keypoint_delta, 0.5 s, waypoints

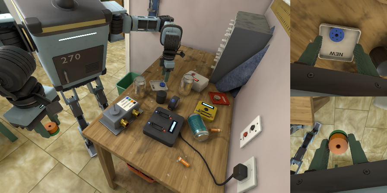R -259 380 242, 0 100 0, -20 0 -98, 35. L 152 487 696, 1 100 0, 11 0 -99, 60. Base. Camera 1464, 5 69 72, 100 -7 0

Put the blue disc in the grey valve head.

R500500500499500495501500504 L496527501498501500498500500 B500500500
